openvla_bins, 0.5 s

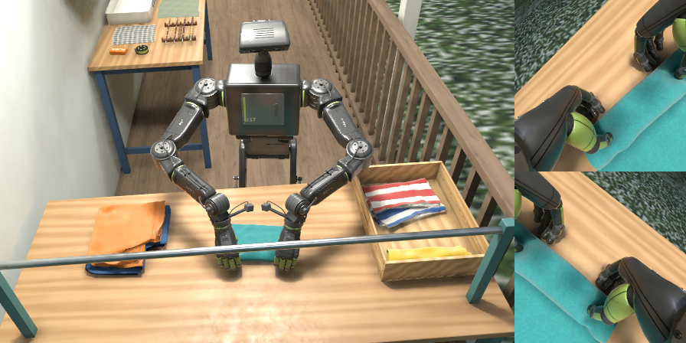R -73 301 1623, 14 57 81, 16 79 -59, 38, tips 15 19 125, 21 72 126, 4 73 125, -13 73 122, -28 75 109. L 80 300 1616, -6 57 82, 24 -79 56, 37, tips 15 -20 124, 21 -73 125, 4 -72 125, -13 -73 122, -28 -75 109. Base. Camera 2119, -3 -75 -66

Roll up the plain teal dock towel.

128 128 128 128 128 128 76 127 124 128 128 123 128 128 124 127 128 124 128 128 125 128 128 128 128 131 128 128 86 127 130 128 128 130 129 128 133 128 128 133 128 129 132 128 128 128 128
